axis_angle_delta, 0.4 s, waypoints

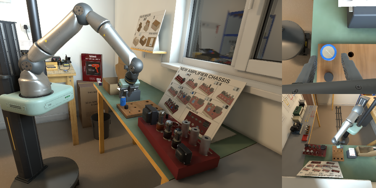R 499 177 91, -37 33 -87, 67 75 0, 47. Base. Camera 818 -646 411, -24 91 -33, 96 28 6

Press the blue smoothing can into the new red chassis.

position: -1.5 1.3 -3.5
base: 0.0 0.0 0.0
